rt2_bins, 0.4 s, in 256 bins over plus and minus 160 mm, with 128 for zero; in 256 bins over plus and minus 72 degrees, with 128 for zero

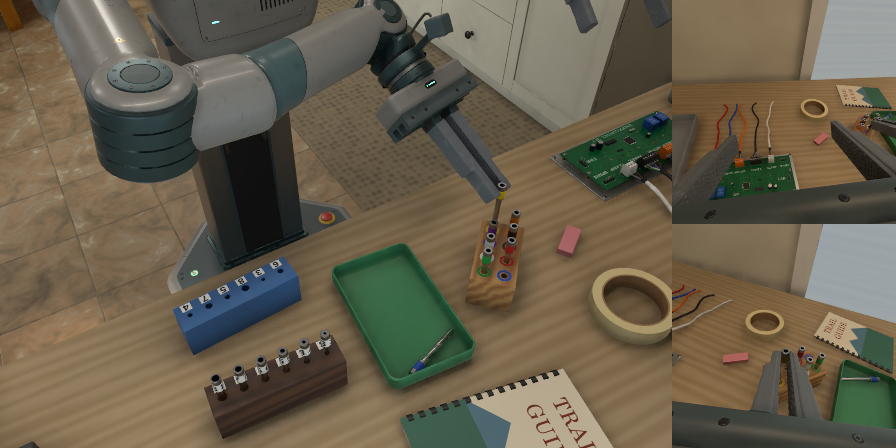R 613 117 121, 82 20 -53, 23 -97 0, 10. L 525 392 234, 82 -18 -54, -9 -98 19, 128. Camera 1022 -307 650, -62 30 -72, 48 88 -4

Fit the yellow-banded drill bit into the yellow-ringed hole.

0 128 128 119 128 128 128 238 128 128 128 128 128 128 0
